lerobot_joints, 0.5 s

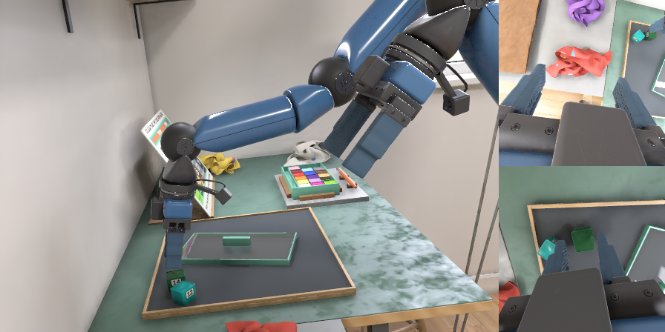R joints -2 42 42 -1 -72 6, 706 -197 76, 21 -1 -98, -6 -100 0, 41. L joints -12 3 139 0 -103 0, 495 131 313, 63 -13 -77, -20 -98 0, 94. Torso joints 720. Camera 750 650 457, -24 -94 -25, -96 27 -10
{"right_j1.pos": -2.1, "right_j2.pos": 41.6, "right_j3.pos": 41.9, "right_j4.pos": -1.3, "right_j5.pos": -71.5, "right_j6.pos": 6.0, "right_grip.pos": 44, "left_j1.pos": -11.5, "left_j2.pos": 3.4, "left_j3.pos": 139.4, "left_j4.pos": -0.1, "left_j5.pos": -102.8, "left_j6.pos": 0.0, "left_grip.pos": 100, "t1.pos": 719.8}

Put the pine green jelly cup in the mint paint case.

{"right_j1.pos": -1.9, "right_j2.pos": 42.0, "right_j3.pos": 38.7, "right_j4.pos": -1.2, "right_j5.pos": -68.7, "right_j6.pos": 5.8, "right_grip.pos": 44, "left_j1.pos": -11.5, "left_j2.pos": 3.4, "left_j3.pos": 139.4, "left_j4.pos": -0.1, "left_j5.pos": -102.8, "left_j6.pos": 0.0, "left_grip.pos": 100, "t1.pos": 719.8}
